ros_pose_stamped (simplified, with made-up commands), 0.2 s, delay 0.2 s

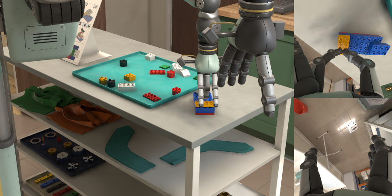R 383 -551 345, 0 0 -100, 0 100 0, 126, tips 0 -75 145, 23 74 147, 0 74 147, -23 74 147. L 565 52 69, 0 0 -100, 31 95 0, 0, tips 0 8 142, 23 -101 130, 0 -8 144, -23 -102 130. Base. Camera -42 -1297 702, 26 88 -40, 96 -29 -1
right_pose: {position: {x: 0.3831, y: -0.5510, z: 0.3449}, orientation: {x: 0.000, y: -1.000, z: -0.001, w: 0.001}}
right_gripper: {position: 0.1261}
right_thumb: {thumb_x: 0.0000, thumb_y: -0.0753, thumb_z: 0.1451}
right_index: {index_x: 0.0230, index_y: 0.0736, index_z: 0.1467}
right_middle: {middle_x: 0.0000, middle_y: 0.0736, middle_z: 0.1467}
right_ring: {ring_x: -0.0230, ring_y: 0.0736, ring_z: 0.1467}
left_pose: {position: {x: 0.5651, y: 0.0518, z: 0.0686}, orientation: {x: -0.157, y: -0.988, z: -0.001, w: 0.002}}
left_gripper: {position: 0.0000}
left_thumb: {thumb_x: 0.0000, thumb_y: 0.0077, thumb_z: 0.1419}
left_index: {index_x: 0.0230, index_y: -0.1014, index_z: 0.1303}
left_middle: {middle_x: 0.0000, middle_y: -0.0084, middle_z: 0.1443}
left_ring: {ring_x: -0.0230, ring_y: -0.1016, ring_z: 0.1301}
base: {forward: 0.0000, left: 0.0000, turn_left: 0.000}

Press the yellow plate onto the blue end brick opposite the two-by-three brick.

right_pose: {position: {x: 0.3830, y: -0.5511, z: 0.3448}, orientation: {x: 0.000, y: -1.000, z: -0.001, w: 0.001}}
left_pose: {position: {x: 0.5650, y: 0.0514, z: 0.0648}, orientation: {x: -0.157, y: -0.988, z: -0.001, w: 0.002}}
left_gripper: {position: 0.0026}
left_thumb: {thumb_x: 0.0000, thumb_y: 0.0103, thumb_z: 0.1444}
left_index: {index_x: 0.0230, index_y: -0.1046, index_z: 0.1270}
left_middle: {middle_x: 0.0000, middle_y: -0.0093, middle_z: 0.1464}
left_ring: {ring_x: -0.0230, ring_y: -0.1046, ring_z: 0.1270}
base: {forward: -0.0001, left: 0.0000, turn_left: 0.000}
